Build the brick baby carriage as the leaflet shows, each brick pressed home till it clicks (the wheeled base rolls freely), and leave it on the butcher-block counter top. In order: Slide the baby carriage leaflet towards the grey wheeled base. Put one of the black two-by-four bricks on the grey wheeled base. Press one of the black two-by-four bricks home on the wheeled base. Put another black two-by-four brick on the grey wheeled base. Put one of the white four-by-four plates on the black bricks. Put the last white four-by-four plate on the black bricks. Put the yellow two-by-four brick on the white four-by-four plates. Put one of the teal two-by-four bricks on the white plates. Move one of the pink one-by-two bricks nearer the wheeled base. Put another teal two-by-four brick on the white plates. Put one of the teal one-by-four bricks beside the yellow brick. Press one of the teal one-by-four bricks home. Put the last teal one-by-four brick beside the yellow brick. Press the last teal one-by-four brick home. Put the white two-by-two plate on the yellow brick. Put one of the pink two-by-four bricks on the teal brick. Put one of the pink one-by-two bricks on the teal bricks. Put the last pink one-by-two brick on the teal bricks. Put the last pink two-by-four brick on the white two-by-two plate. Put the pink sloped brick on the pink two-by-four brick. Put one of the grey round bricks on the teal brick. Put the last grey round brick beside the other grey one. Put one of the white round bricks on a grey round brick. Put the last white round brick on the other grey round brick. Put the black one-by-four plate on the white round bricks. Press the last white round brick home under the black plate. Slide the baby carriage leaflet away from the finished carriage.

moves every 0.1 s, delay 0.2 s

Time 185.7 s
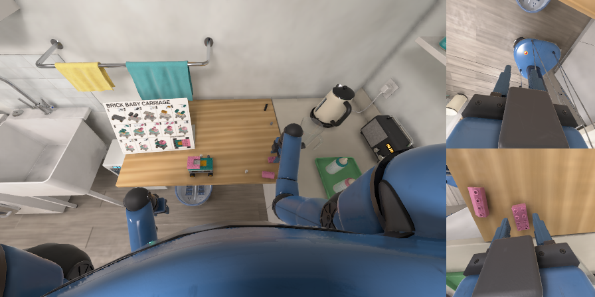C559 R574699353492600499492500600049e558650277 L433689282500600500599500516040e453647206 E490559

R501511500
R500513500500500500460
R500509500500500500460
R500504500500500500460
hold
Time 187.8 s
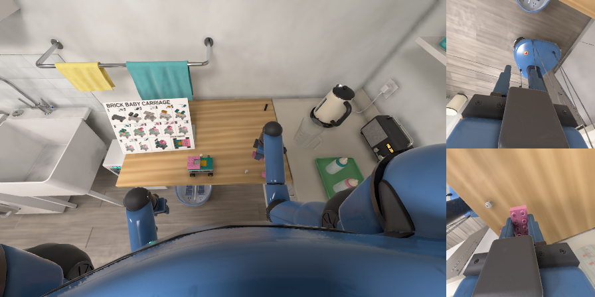C559 R545690352493600503538500592030e551651272 L433689282500600500599500516040e453647206 E490559

R439489498500525501500
R440490497500525501500
R440489496500525501500
R440490493499525501500
R440490491500525501500
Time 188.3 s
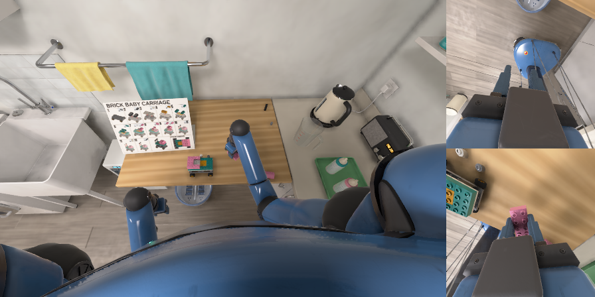C559 R509683350496600507580499560030e540649278 L433689282500600500599500516040e453647206 E490559

R441491488500525501500
R444491486500524501500
R453493486500521501500
R463496487500517500500
R477503491500511500500
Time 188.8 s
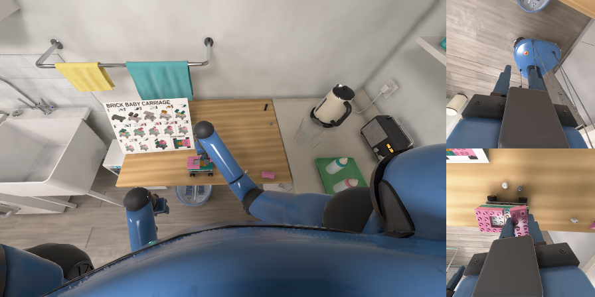C559 R480678345499600508598500521030e528645282 L433689282500600500599500516040e453647206 E490559

R488508495499506501500
R496506498
R499502500
hold
hold
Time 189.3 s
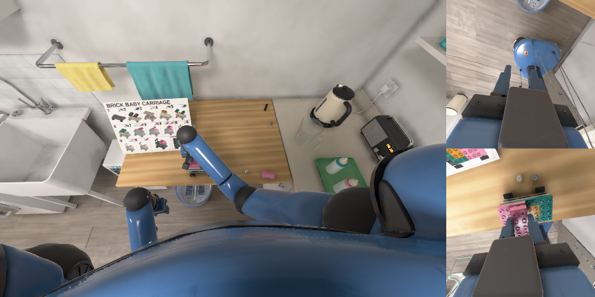C559 R468680341500600507600500502030e523643283 L433689282500600500599500516040e453647206 E490559

hold
hold
hold
hold
hold
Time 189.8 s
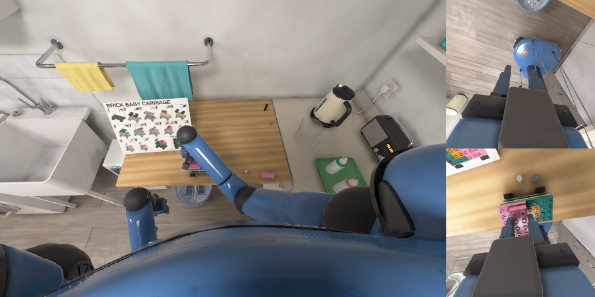C559 R468680341500600507600500502030e522643283 L433689282500600500599500516040e453647206 E490559

R500502500
R500504501
R500504501
R500502500
R500501500
R500502500
hold
